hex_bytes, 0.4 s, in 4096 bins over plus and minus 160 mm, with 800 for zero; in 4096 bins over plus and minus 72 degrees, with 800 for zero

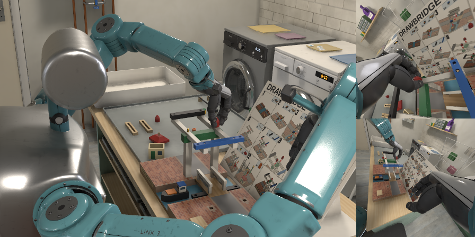R 217 380 710, -35 93 15, 40 0 92, 32, tips 15 23 124, 21 70 125, 4 70 125. L 113 484 1115, -1 100 3, -67 1 -75, 11, tips 16 -33 124, 21 -58 125, 4 -60 125. Base. Camera 673, 0 39 92, 100 -1 0

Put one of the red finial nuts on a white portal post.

800800800800800800AB08008008008008008008008008007F683080081D80CD01FFF800800800800800800800800800800800800
